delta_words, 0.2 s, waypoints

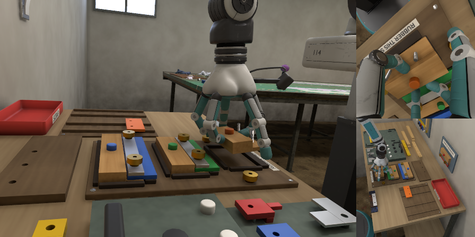R 112 153 502, 9 100 -2, -96 9 -25, 40, tips 0 -29 133, 89 -29 145, 16 22 132, -16 22 133, -98 -32 142. Base. Camera 195, 2 23 97, 100 -8 0

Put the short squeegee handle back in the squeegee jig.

R right 1 down 6 near 1 tipaway 0 close 15t500508496i500500500m499493496r501493496l498499498 B500500500
